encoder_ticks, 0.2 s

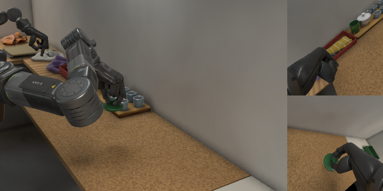R joints 116 86 -80 141 -107 115 -80, 345 -390 160, 1 1 -100, 56 -83 0, 8, tips 15 34 124, 24 58 125, 6 56 125, -10 43 56, -22 42 51. L joints 107 72 -82 95 100 -67 -2, 539 354 153, -5 -9 -99, -90 44 0, 0, tips 21 -44 81, 17 -48 125, 6 -43 74, -10 -40 66, -22 -39 60. Torso joints 169. Base. Camera -392 -1237 602, 68 65 -35, 69 -72 0
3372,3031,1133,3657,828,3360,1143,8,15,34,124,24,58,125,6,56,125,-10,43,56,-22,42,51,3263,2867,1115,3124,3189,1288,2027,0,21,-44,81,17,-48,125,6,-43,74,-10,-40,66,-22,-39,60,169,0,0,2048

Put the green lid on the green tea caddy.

3461,2918,1035,3633,860,3362,1223,0,16,47,120,22,49,122,6,51,122,-11,42,56,-21,42,51,3267,2867,1112,3124,3191,1287,2027,0,21,-44,81,17,-48,124,6,-43,74,-10,-40,66,-22,-39,59,168,0,0,2048
